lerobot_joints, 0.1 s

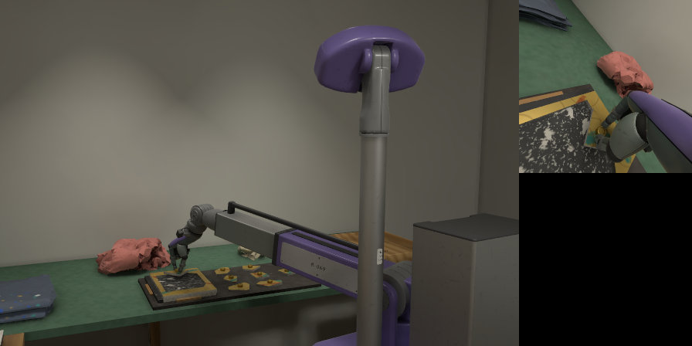R joints -19 97 231 1 -60 -1, 817 281 61, -1 1 -100, 94 33 -1, 0, tips 15 37 121, 15 64 122, 7 33 70, -8 29 64, -17 31 56. Torso joints 495. Base. Camera -836 872 601, 87 -48 -12, -48 -88 0
{"j1.pos": -18.7, "j2.pos": 97.1, "j3.pos": 230.8, "j4.pos": 1.2, "j5.pos": -60.3, "j6.pos": -0.6, "grip.pos": 0, "thumb_x.pos": 15.5, "thumb_y.pos": 37.0, "thumb_z.pos": 121.4, "index_x.pos": 15.4, "index_y.pos": 64.3, "index_z.pos": 122.4, "middle_x.pos": 6.8, "middle_y.pos": 32.6, "middle_z.pos": 70.1, "ring_x.pos": -7.6, "ring_y.pos": 28.6, "ring_z.pos": 64.2, "little_x.pos": -16.7, "little_y.pos": 31.0, "little_z.pos": 56.3, "t1.pos": 495.4, "forward.pos": 0.0, "left.pos": 0.0, "turn_left.pos": 0.0}

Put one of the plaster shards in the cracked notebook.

{"j1.pos": -18.5, "j2.pos": 97.0, "j3.pos": 235.5, "j4.pos": 1.4, "j5.pos": -61.0, "j6.pos": -1.1, "grip.pos": 0, "thumb_x.pos": 16.7, "thumb_y.pos": 46.0, "thumb_z.pos": 118.3, "index_x.pos": 16.4, "index_y.pos": 56.3, "index_z.pos": 120.9, "middle_x.pos": 6.7, "middle_y.pos": 32.1, "middle_z.pos": 70.7, "ring_x.pos": -7.8, "ring_y.pos": 28.8, "ring_z.pos": 62.8, "little_x.pos": -16.7, "little_y.pos": 31.1, "little_z.pos": 57.5, "t1.pos": 495.4, "forward.pos": -0.2, "left.pos": 0.0, "turn_left.pos": 0.0}
